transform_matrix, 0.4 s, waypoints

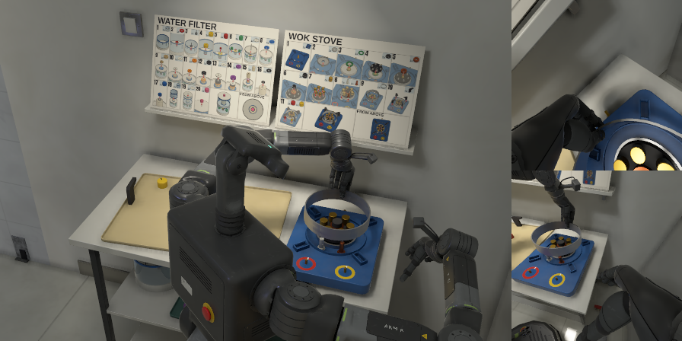R 478 -137 200, -35 36 -86, 83 55 -11, 96, tips 15 -12 123, 21 106 124, 4 106 125, -13 107 122, -28 104 102. L 610 261 145, -22 -12 -97, -82 -51 25, 0, tips 16 -40 124, 22 -53 126, 3 -51 123, -12 -46 121, -27 -49 109. Base. Camera -543 -887 1309, 48 68 -56, 82 -57 0
right matrix: -0.437 0.826 -0.355 0.478 0.754 0.552 0.356 -0.137 0.490 -0.112 -0.864 0.200; gripper: 0.096; thumb: 0.015 -0.012 0.123; index: 0.021 0.106 0.124; middle: 0.004 0.106 0.125; ring: -0.013 0.107 0.122; little: -0.028 0.104 0.102
left matrix: 0.524 -0.823 -0.220 0.610 -0.852 -0.509 -0.124 0.261 -0.010 0.252 -0.968 0.145; gripper: 0.000; thumb: 0.016 -0.040 0.124; index: 0.022 -0.053 0.126; middle: 0.003 -0.051 0.123; ring: -0.012 -0.046 0.121; little: -0.027 -0.049 0.109
base: 0.000 0.000 0.000

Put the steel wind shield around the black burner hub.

right matrix: -0.438 0.826 -0.354 0.478 0.754 0.552 0.356 -0.137 0.490 -0.111 -0.865 0.200
left matrix: 0.531 -0.819 -0.216 0.613 -0.848 -0.513 -0.135 0.258 0.000 0.255 -0.967 0.143; thumb: 0.018 -0.075 0.106; index: 0.018 -0.028 0.114; middle: 0.005 -0.042 0.119; ring: -0.011 -0.043 0.120
